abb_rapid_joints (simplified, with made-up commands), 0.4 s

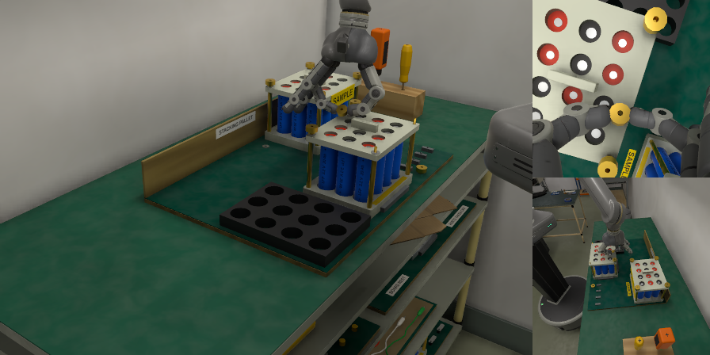R joints -30 45 -35 100 23 72 -85, 572 103 162, -18 21 -96, 78 63 -1, 17, tips 0 -23 157, 30 108 170, 0 18 159, -30 104 173. Torso joints 837. Base. Camera -393 843 623, 77 -45 -45, -50 -87 2
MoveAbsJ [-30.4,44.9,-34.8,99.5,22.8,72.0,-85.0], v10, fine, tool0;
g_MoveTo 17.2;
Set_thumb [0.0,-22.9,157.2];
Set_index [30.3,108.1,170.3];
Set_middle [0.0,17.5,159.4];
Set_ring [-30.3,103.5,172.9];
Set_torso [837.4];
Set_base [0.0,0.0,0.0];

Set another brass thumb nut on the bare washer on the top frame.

MoveAbsJ [-10.0,56.7,-21.3,81.4,11.5,105.9,-102.6], v300, fine, tool0;
g_MoveTo 2.7;
Set_thumb [0.0,-17.5,154.9];
Set_index [30.3,108.3,170.2];
Set_middle [0.0,7.1,154.8];
Set_ring [-30.3,103.4,173.0];
Set_base [0.1,0.0,0.0];
